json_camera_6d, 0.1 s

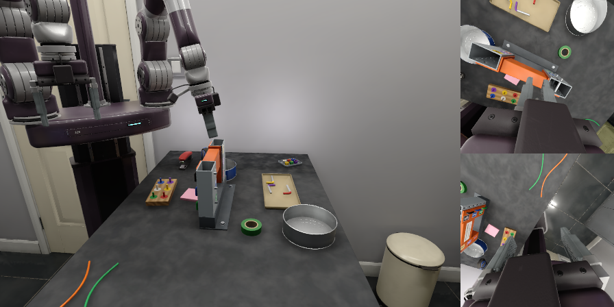R -363 -84 614, 1 94 35, -82 21 -53, 94. L -56 -66 830, 22 91 35, 15 32 -94, 20. Base. Camera 501, -1 -94 -35
{"right": {"position": [-0.363, -0.084, 0.614], "rotation": [0.565, 0.283, -0.775, -0.825, 0.206, -0.526], "gripper": 0.094}, "left": {"position": [-0.056, -0.066, 0.830], "rotation": [0.964, -0.258, 0.069, 0.153, 0.320, -0.935], "gripper": 0.020}, "base": [0.000, 0.000, 0.000]}

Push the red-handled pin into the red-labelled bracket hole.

{"right": {"position": [-0.363, -0.083, 0.613], "rotation": [0.565, 0.283, -0.775, -0.825, 0.205, -0.527], "gripper": 0.094}, "left": {"position": [-0.009, -0.068, 0.872], "rotation": [0.904, -0.320, 0.284, 0.381, 0.301, -0.874], "gripper": 0.020}, "base": [0.000, 0.000, 0.000]}
